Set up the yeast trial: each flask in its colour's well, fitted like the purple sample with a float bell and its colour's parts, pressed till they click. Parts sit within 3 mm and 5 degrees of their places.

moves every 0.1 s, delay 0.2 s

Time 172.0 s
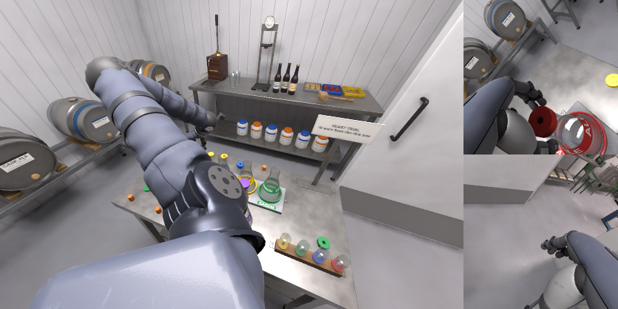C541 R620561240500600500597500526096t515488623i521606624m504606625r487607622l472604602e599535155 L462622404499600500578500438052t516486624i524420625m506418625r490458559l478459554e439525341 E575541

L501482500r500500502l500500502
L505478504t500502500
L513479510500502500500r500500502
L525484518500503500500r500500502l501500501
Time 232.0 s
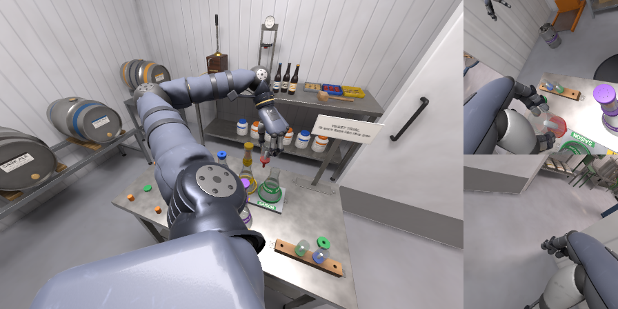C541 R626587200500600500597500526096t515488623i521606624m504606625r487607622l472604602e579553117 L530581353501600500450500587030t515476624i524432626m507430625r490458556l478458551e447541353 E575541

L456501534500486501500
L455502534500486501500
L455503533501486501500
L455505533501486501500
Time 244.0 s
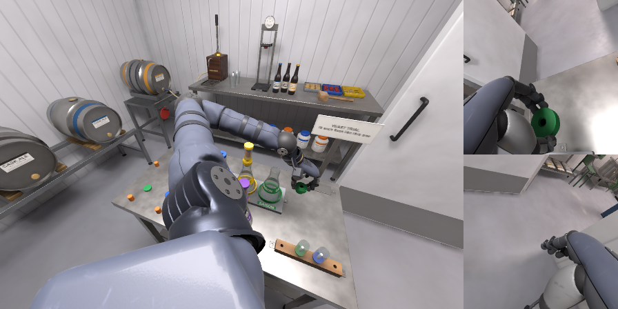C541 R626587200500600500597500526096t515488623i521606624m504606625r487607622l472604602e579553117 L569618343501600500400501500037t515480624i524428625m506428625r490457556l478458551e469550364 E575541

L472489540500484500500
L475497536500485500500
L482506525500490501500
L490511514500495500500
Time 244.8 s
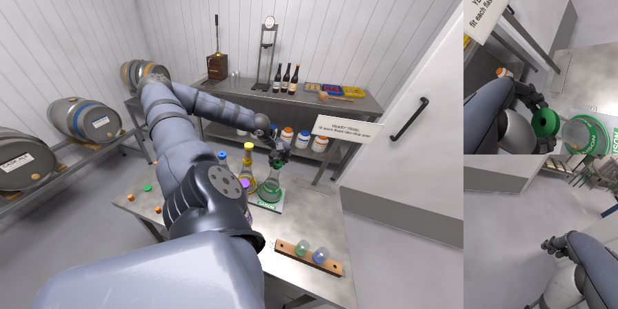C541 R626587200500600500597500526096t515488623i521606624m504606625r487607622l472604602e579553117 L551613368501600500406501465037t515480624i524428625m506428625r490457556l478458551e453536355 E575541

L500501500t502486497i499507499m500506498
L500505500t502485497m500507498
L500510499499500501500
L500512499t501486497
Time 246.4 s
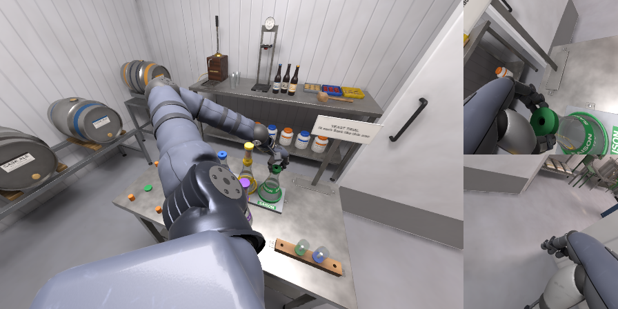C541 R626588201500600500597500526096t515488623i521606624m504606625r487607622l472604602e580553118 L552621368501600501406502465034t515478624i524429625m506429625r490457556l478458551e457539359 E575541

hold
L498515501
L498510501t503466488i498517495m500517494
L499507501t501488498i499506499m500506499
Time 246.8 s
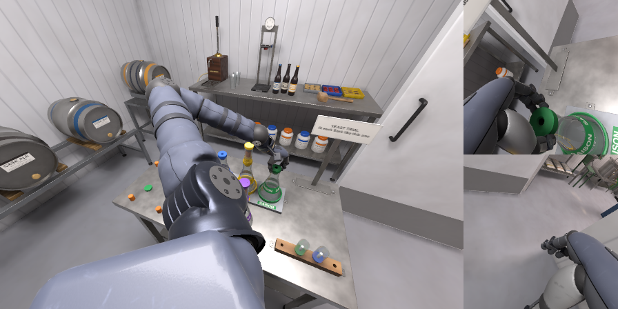C541 R626588201500600500597500526096t515488623i521606624m504606625r487607622l472604602e580553118 L552622369502600501406502465034t515478624i524430625m506429624r490457556l478458551e457539359 E575541

L499504501t500501500i500499500m500499500
Lt500502500i499498500m500498500
Lt500502500i500497500m500497500
L499502500t500503500i500496500m500497500
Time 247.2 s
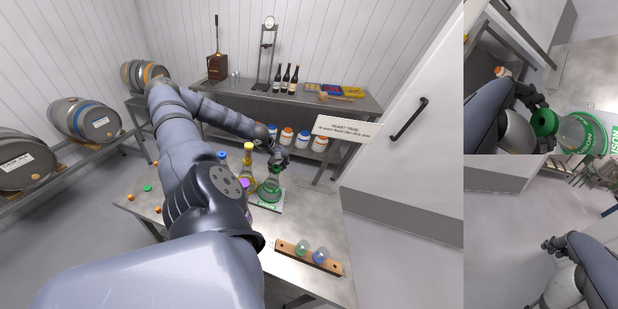C541 R626587200500600500597500526096t515488623i521606624m504606625r487607622l472604602e579553117 L552621367500600500406500465038t515481624i525428625m506428625r490457556l478458551e456539358 E575541

Lt500508500i499491500m500491501r500502503l500502504
Lt500506500i499493500m500493501r500501503l500501503
Lt500503500i499497500m500497500r500502506l501502506
L500498500i500499500m501500500r500501504l501500503
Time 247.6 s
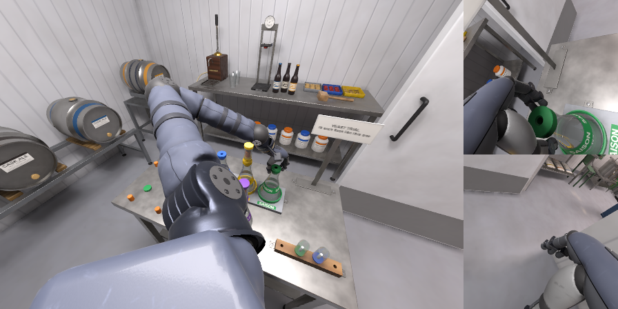C541 R626587200500600500597500526096t515488623i521606624m504606625r487607622l472604602e579553117 L551622367500600500406500465050t515486624i524421626m506421625r490458558l478459553e456539358 E575541

L500491501l500500503
L500482500r500500502l500500502
L501478497500503500500r500500502
L503478492500507500500r500500502e494497496
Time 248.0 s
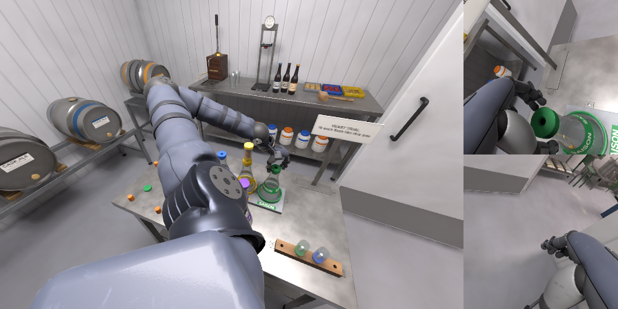C541 R626587200500600500597500526096t515488623i521606624m504606625r487607622l472604602e579553117 L551620367500600500406500465053t515488624i524419625m507420625r490459562l478460557e456538357 E575541

L505483487500511500500r500500502l500500501
L507488481500514500500
L509495474500516500500
L512499468500518500500r500501501
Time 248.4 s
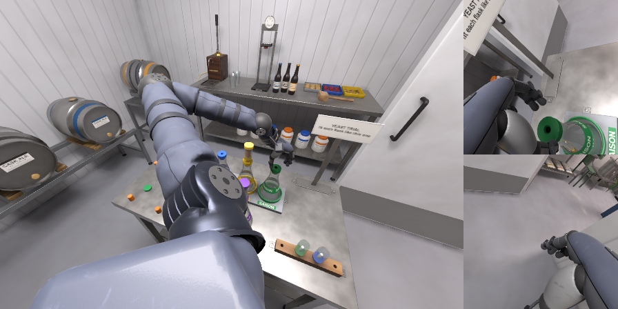C541 R626587200500600500597500526096t515488623i521606624m504606625r487607622l472604602e579553117 L553611363500600500403500476053t515488624i524419625m507420625r490459565l478460559e454536356 E575541

L513503466500519500500l501501501
L512506466500519500500
L511509467499519500500
L511511469499519500500
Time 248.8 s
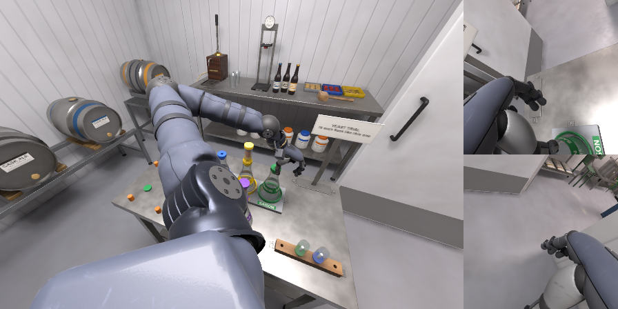C541 R626587200500600500597500526096t515488623i521606624m504606625r487607622l472604602e579553117 L557611350500600501400500503053t515488624i524419625m507420625r490460566l479461559e457539358 E575541

L511513470500519500500
L510514470500519500500
L510514470500519500500
L511514471500519500500
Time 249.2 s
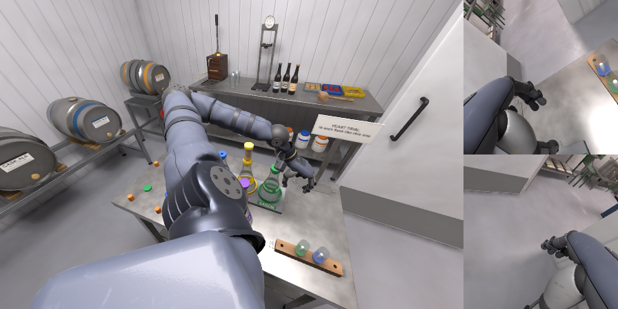C541 R626587200500600500597500526096t515488623i521606624m504606625r487607622l472604602e579553117 L562616337500600501405500531053t515488624i524419625m507420625r490460566l479461560e464545362 E575541

L511515471500519500500
L512516470499519500500
L512517469499519500500
L513516468500518500500
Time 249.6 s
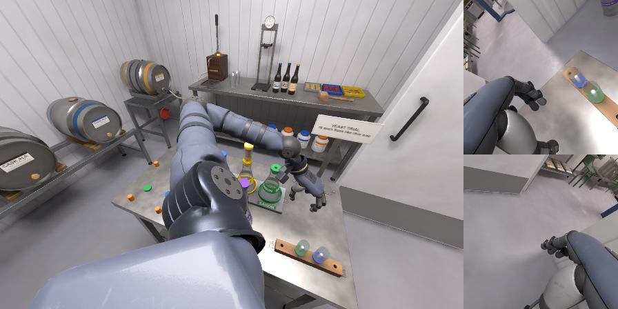C541 R626587200500600500597500526096t515488623i521606624m504606625r487607622l472604602e579553117 L566622324500600501417499556053t515488624i524419625m507420625r490460566l479461560e474554365 E575541

L515516467500518500500e536527500
L516516466500519500500
L517516466500519500500
L516515467500519500500
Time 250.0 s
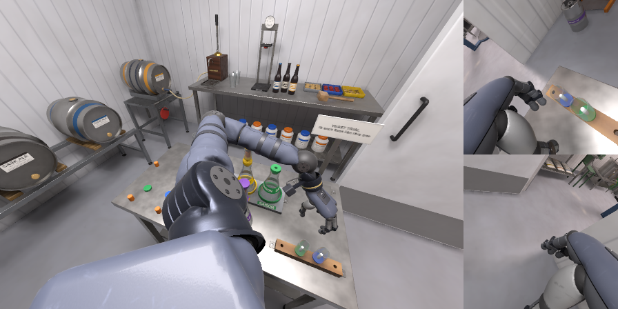C541 R626587200500600500597500526096t515488623i521606624m504606625r487607622l472604602e579553117 L572630310500600500436500577053t515488624i524419625m507420625r490460566l479461560e488567366 E575541

L514513471500517499500
L511511476500515499500
L507507485500512500500
L504504493500508500500
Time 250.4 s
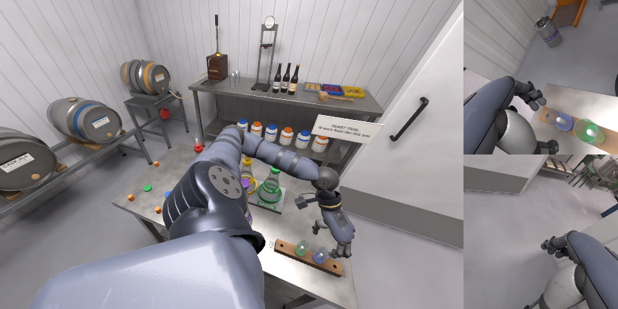C541 R626587200500600500597500526096t515488623i521606624m504606625r487607622l472604602e579553117 L579636297500600500458500591053t515488624i524419625m507420625r490460566l479461560e504578363 E575541

L501502498500504500500
hold
hold
hold
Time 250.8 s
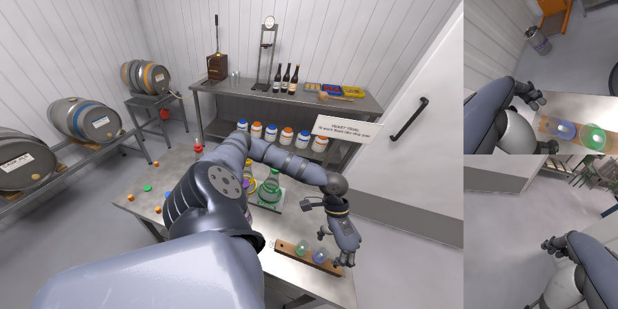C541 R626587200500600500597500526096t515488623i521606624m504606625r487607622l472604602e579553117 L580638294500600500468500595053t515488624i524419625m507420625r490460566l479461560e510582361 E575541

L500509500
L499518500499500500500t500499500
L499524500t500495500i500502500m499502500r500500499l500500499
L499524500t500496500i500503500m500503500r500499500l500499500
L500520500t500489500i500511500m500511500
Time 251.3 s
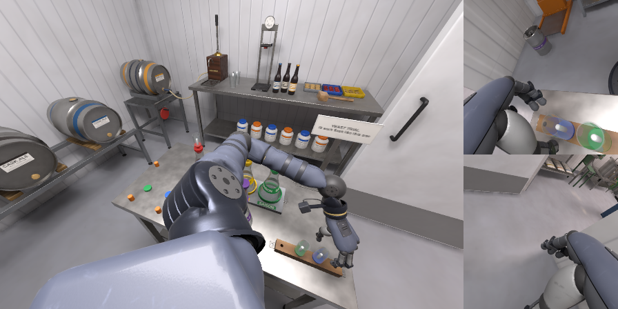C541 R626587200500600500597500526096t515488623i521606624m504606625r487607622l472604602e579553117 L580641294500600500468500595053t515487624i524419625m507420625r490460566l479461560e510583360 E575541

L500513500t500489500i500512500m500512500
L500506500t500489500i500513500m500512500
L500502500t500497500i500506500m500501500
Lt500499499i500501499m500502499
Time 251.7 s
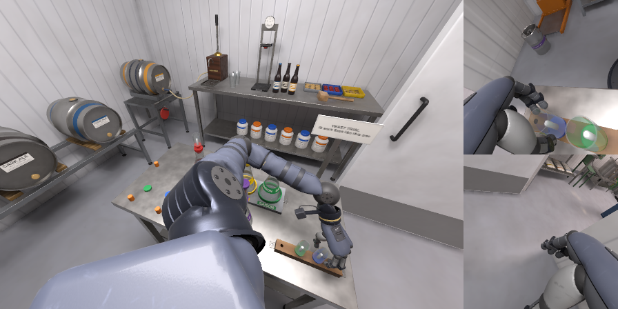C541 R626587200500600500597500526096t515488623i521606624m504606625r487607622l472604602e579553117 L580650294500600499468500595034t515478624i524429626m507429625r490459566l479460560e510587359 E575541

Lt500493498i499502499m500503498r500500498l500500499
Lt501488497i499504498m500506498r500500497l500500497
Li499505499
L499499500r500500497l501500497
L500491500r500500497
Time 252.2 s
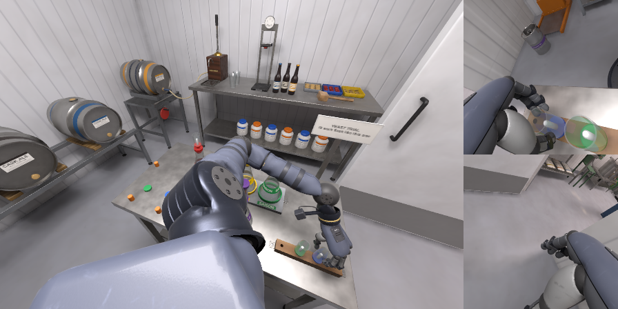C541 R626587200500600500597500526096t515488623i521606624m504606625r487607622l472604602e579553117 L580650294500600499468500595030t515477624i524432625m507431625r490459564l479460558e510587359 E575541

L500481500501500500500l501499498
L500473500r500500497l500500498
L499467500
L498459502r500500497l500500498
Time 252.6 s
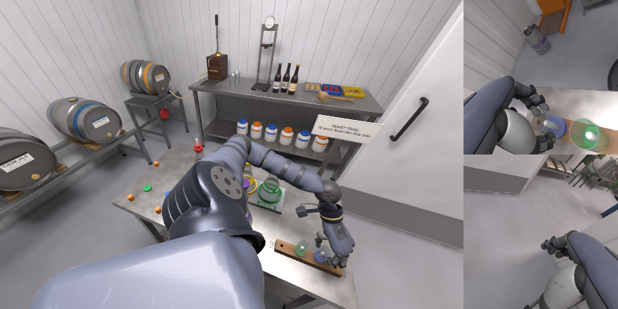C541 R626587200500600500597500526096t515488623i521606624m504606625r487607622l472604602e579553117 L580645294500600500468500595030t516476624i524432625m507431625r490459561l479460555e510585359 E575541

L495452506e495477509
L490449511
L484449516t500489498r499499498l500499498
L478454522499498500500
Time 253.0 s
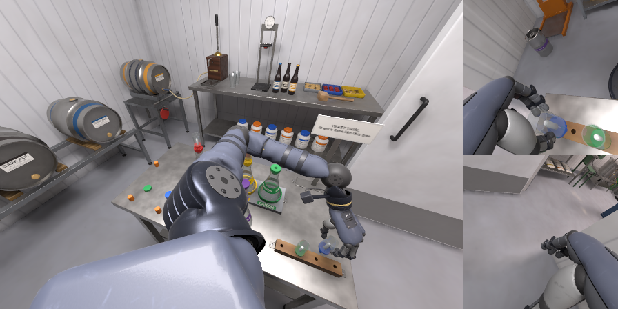C541 R626587200500600500597500526096t515488623i521606624m504606625r487607622l472604602e579553117 L578627296500600501468500595030t516476624i524432625m507431625r491459558l479460553e508578362 E575541

L474459527499496500500
L470465531500495500500m499506498r500498499l500499499
L467470534500494501500
L465475536500493501500
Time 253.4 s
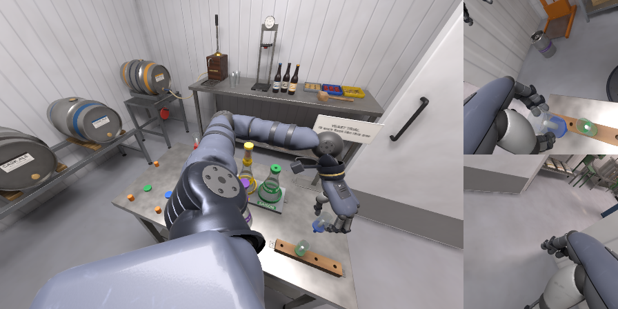C541 R626587200500600500597500526096t515488623i521606624m504606625r487607622l472604602e579553117 L569608306501600500465500593030t515476624i524432625m507431625r490459556l478459551e496567366 E575541

L464478537500492500500
L463481537500491500500
L463483538500491501500e447468479
L462485538500491501500e452476476
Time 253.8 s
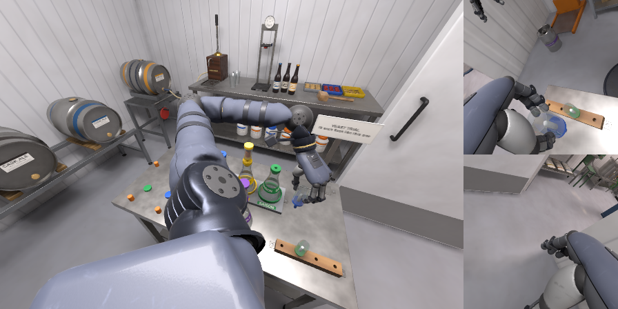C541 R626587200500600500597500526096t515488623i521606624m504606625r487607622l472604602e579553117 L554597321501600500454500589030t515476624i524432625m506431625r490457556l478458550e473552365 E575541

L462486539500491501500e454478473
L462487539500491500500e460481472
L461489539500491501500
L461490540500490501500
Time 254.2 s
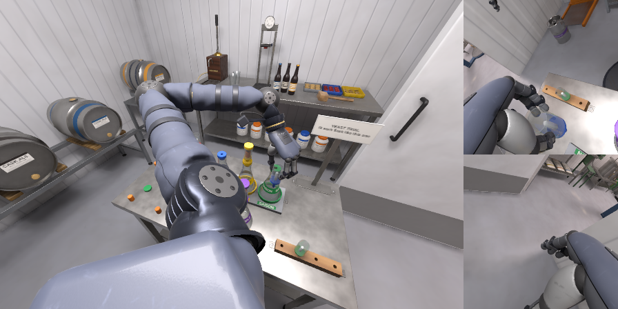C541 R626587200500600500597500526096t515488623i521606624m504606625r487607622l472604602e579552117 L538591338501600500443500582030t515476624i524432625m506431625r490457556l478458550e451540355 E575541

L462492540500489501500
L462492540500489500500
L462493540501489500500
L462494541501489501500
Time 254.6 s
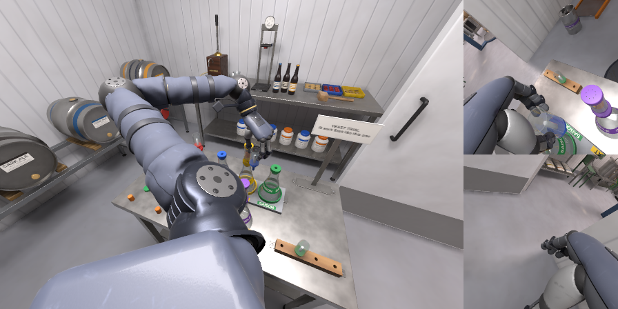C541 R626587200500600500597500526096t515488623i521606624m504606625r487607622l472604602e579553117 L522587355501600500431501572030t515476624i524432625m506431625r490457556l478458550e437535344 E575541

L463496542500489501500
L464498543500488501500
L465500543500487501500
L468505541500486501500
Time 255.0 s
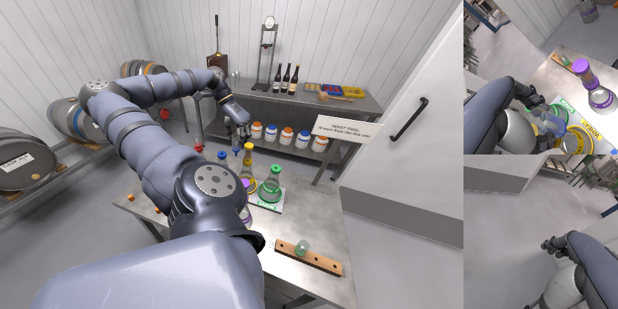C541 R626587200500600500597500526096t515488623i521606624m504606625r487607622l472604602e579553117 L506584373501600500420501560030t515476624i524432625m506431625r490457556l478458550e431535337 E575541

L472510536501486500500
L481514525501488500500e500501500
L490515513501492501500
L497510505501496501500
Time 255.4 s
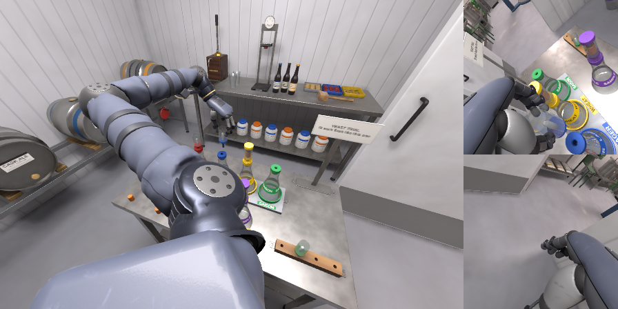C541 R626587200500600500597500526096t515488623i521606624m504606625r487607622l472604602e579553117 L494586387501600499410501544030t515476624i524432625m506431625r490457556l478458550e431536337 E575541

hold
hold
hold
L501507499t500488497i499506498
